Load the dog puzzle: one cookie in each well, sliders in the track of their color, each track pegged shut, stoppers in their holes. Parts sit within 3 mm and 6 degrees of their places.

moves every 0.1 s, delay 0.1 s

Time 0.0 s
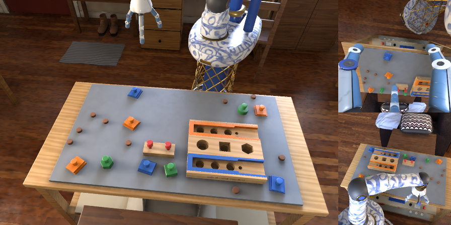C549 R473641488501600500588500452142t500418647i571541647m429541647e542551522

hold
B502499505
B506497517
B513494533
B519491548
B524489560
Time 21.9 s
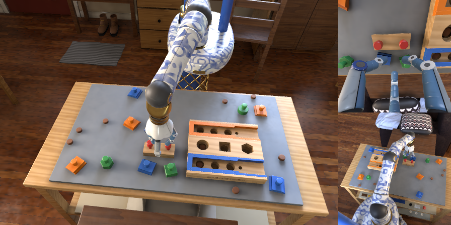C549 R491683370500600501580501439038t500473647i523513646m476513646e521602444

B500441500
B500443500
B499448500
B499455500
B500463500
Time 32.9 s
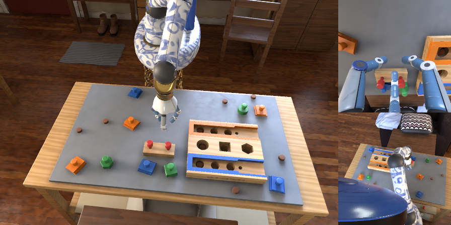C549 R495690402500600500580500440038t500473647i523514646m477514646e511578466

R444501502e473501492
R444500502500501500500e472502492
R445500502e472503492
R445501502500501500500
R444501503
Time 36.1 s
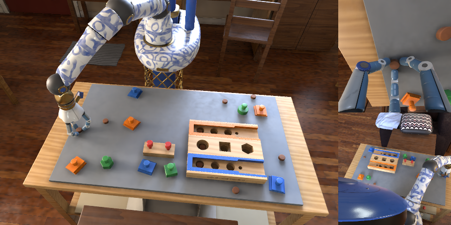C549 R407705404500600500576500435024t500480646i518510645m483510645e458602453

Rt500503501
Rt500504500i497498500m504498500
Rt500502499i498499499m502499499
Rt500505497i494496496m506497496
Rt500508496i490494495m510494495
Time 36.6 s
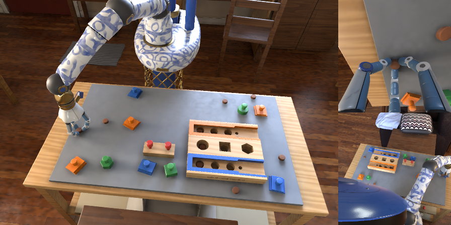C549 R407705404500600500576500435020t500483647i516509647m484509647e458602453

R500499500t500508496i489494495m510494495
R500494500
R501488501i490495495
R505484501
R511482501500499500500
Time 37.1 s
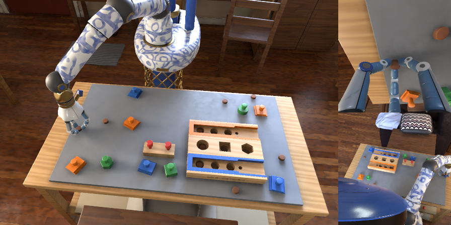C549 R408701404500600500576500435018t500484646i515509646m485508646e459599454

R520479501
R527475502500499500500
R532473503e527473506
R534474503
R530478502501499500500
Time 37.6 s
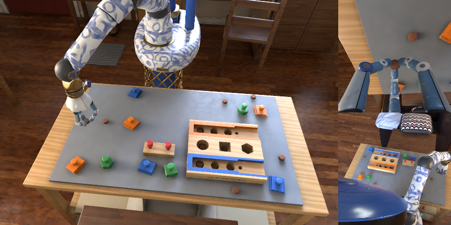C549 R420690405499600499577500436018t500484646i515509646m485508646e468588457

R524482502
R516487501501499499500
R510492501
R504497500
hold
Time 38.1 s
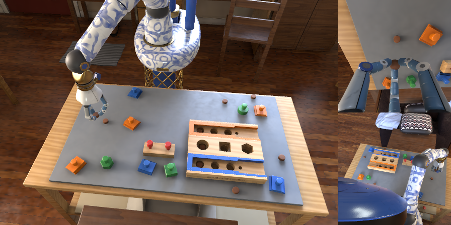C549 R430683406500600500577500437018t500484646i515509646m485508646e476581460

hold
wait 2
B500503500
B500510500
B500519500
B500526500
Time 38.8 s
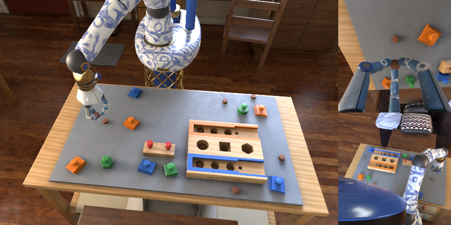C549 R431683406500600500577500437018t500484646i515509646m485508646e478581460

B500533500
B500539500
B500546500
B500551500
B500554499
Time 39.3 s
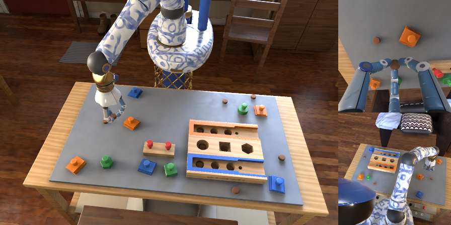C549 R450683404500600500577500437018t500484646i515509646m485508646e496581458

B500557499
B500559500
B500560500
B500559500
B500557500
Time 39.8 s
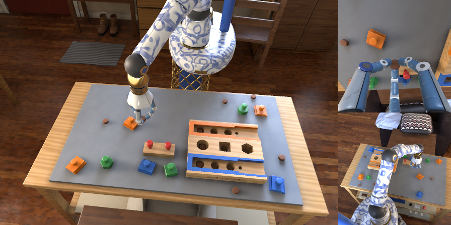C549 R479683401500600500577500437018t500484646i515509646m485508646e525581455

B500555500
B500551500
Rt500507497i491494495 B500547499
B500540499
B500534500
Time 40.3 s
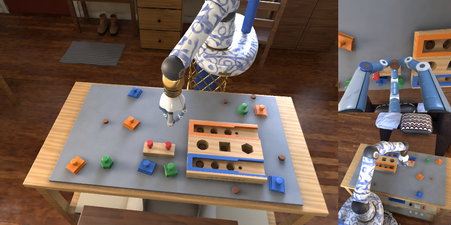C549 R507683398500600500577500437018t500484646i515509646m485508646e553581453

B500527500
B500520500
B500512500
hold
hold
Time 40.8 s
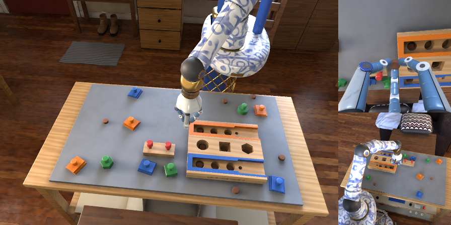C549 R519683397500600500577500437018t500484646i516508646m485508646e565581452

hold
hold
hold
hold
R506501501
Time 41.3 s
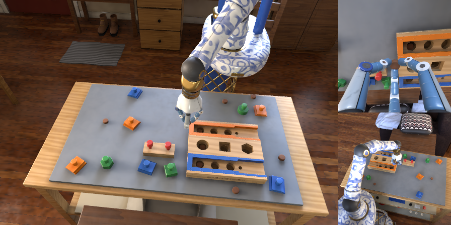C549 R519683397500600500577500437018t500484646i516508646m485508646e566581451

R514503501500499500500
R524505502
R532507502500499500500
R541510503500499500500
R546513503500498500500
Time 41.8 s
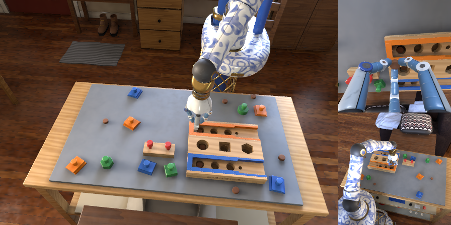C549 R530685398500600500578500438018t500484646i516508646m485508646e570578453

R540513503
R531513503
R519512502500499499500e511503497
R509510501e506504496
R503506500e502503497
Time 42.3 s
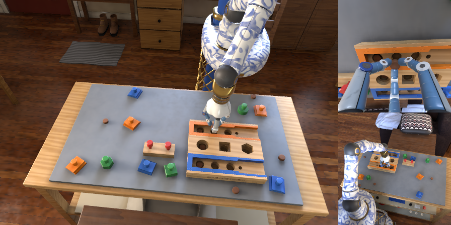C549 R547692400500600500580500439018t500484646i516508646m485508646e579577453

Re500501500
hold
hold
hold
R501503500501500500500t500505498i492496497m507496497
R502505499t500502499i497499499m502499499
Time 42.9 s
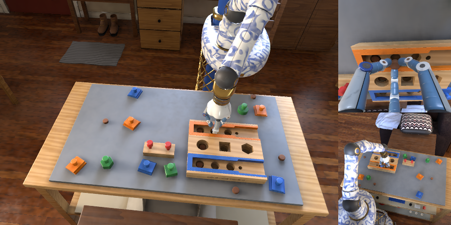C549 R547693400500600500580500439018t500484646i516508646m485508646e580578453

R501505499t500499500i501500500m499500500
R500504500t500499500i501500500m499501500
Rt500498500i502501500m499501500
Rt500498500m498501500
R500498500t500494500i505503500m495503500
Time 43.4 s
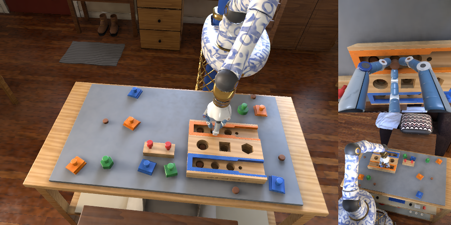C549 R548695399500600501580500439022t500482646i517509646m484509646e580579452

R500497500t500494500m495503500
Rt500495500
hold
Rm499501500
Ri500501500
R500498501
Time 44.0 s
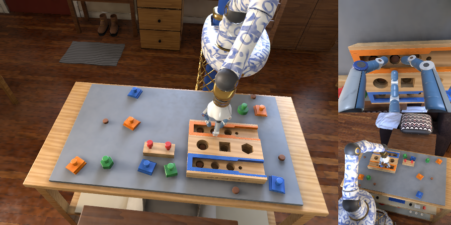C549 R548695399500600501580500439035t500475646i522512646m478512646e580579452

R500494501
R500489499
R502488491499499501500
R504489482497499501500
R506493470496499501500
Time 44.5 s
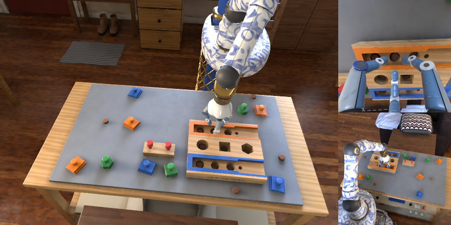C549 R548691398500600500580500440035t500475646i522513647m478513646e581577453

R508496461495500500500
R510498455495500500500
R510498451494499500500
R510499450494499501500
R510500449494500501500
